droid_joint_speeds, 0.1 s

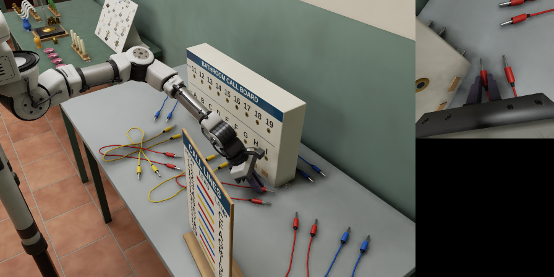R joints -11 89 112 89 -66 -40 -40, 776 -377 20, 34 -43 -84, -79 -61 0, 14. Torso joints 687. Base. Camera 152 -1014 885, 44 66 -60, 82 -57 -2

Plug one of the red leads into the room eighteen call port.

[-0.17, 0.29, -0.14, 0.49, 0.16, -0.26, -0.61, 1.00, 0.035, 0.000, 0.000, 0.00]
